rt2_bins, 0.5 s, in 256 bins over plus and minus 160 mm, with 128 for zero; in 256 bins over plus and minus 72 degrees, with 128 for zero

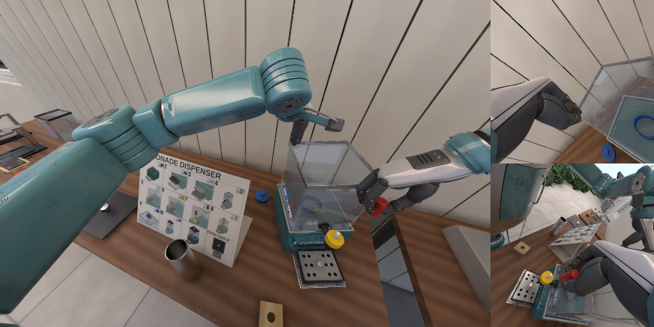R 379 -236 322, 0 -1 -100, 17 99 0, 13, tips 16 32 124, 22 61 125, 4 61 126. L 546 -85 368, 20 -7 -98, -91 36 -21, 0, tips 14 -39 124, 21 -48 125, 4 -49 125. Base. Head 6 40. Camera 156 10 603, 76 9 -65, 11 -99 0

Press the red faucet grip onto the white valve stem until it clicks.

0 124 155 76 128 129 140 255 128 123 130 128 131 129 128 129 129 128 128 128 128 128 128 254 128 128 128 128 128 128 128 128 128 128 128 128 128 128
